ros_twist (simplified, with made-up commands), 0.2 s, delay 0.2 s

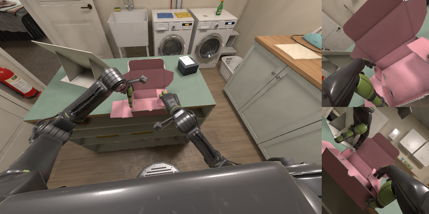R 445 -68 923, 50 5 -87, 83 25 49, 71, tips 15 4 125, 24 89 126, 6 89 125, -10 40 66, -21 39 59. L 497 113 947, -6 0 -100, -100 -5 6, 96, tips 14 20 120, 24 -106 124, 7 -107 125, -10 -40 66, -22 -39 60. Base. Head -6 55. Camera 93 -8 1402, 57 -6 -82, -11 -99 0

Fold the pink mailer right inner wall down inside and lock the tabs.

right_twist: {linear: {x: 0.000, y: 0.000, z: 0.000}, angular: {x: 0.00, y: 0.00, z: 0.00}}
right_gripper: {position: 0.069}
right_thumb: {thumb_x: 0.000, thumb_y: 0.000, thumb_z: 0.000}
right_index: {index_x: 0.000, index_y: 0.000, index_z: 0.000}
right_middle: {middle_x: 0.000, middle_y: 0.000, middle_z: 0.000}
right_ring: {ring_x: 0.000, ring_y: 0.000, ring_z: 0.000}
right_little: {little_x: 0.000, little_y: 0.000, little_z: 0.000}
left_twist: {linear: {x: -0.027, y: -0.001, z: -0.031}, angular: {x: -0.02, y: 0.03, z: 0.00}}
left_gripper: {position: 0.096}
left_thumb: {thumb_x: 0.000, thumb_y: 0.000, thumb_z: 0.000}
left_index: {index_x: 0.000, index_y: 0.000, index_z: 0.000}
left_middle: {middle_x: 0.000, middle_y: 0.000, middle_z: 0.000}
left_ring: {ring_x: 0.000, ring_y: 0.000, ring_z: 0.000}
left_little: {little_x: 0.000, little_y: 0.000, little_z: 0.000}
cmd_vel: {linear: {x: 0.000, y: 0.000}, angular: {z: 0.00}}
head: {pan: 0.00, tilt: 0.00}
